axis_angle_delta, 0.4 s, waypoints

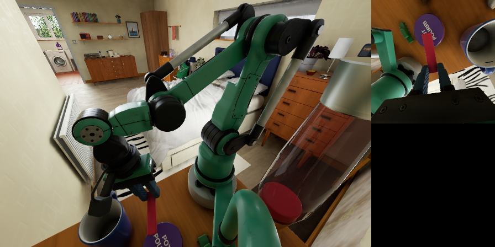R 129 128 129, -25 -8 -97, 91 33 -26, 17. Camera 21 254 405, 19 -80 -56, -97 -24 0

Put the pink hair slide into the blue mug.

position: -7.4 -3.3 -5.4; rotation: -0.32 0.08 0.94 28.9; gripper: 0.0
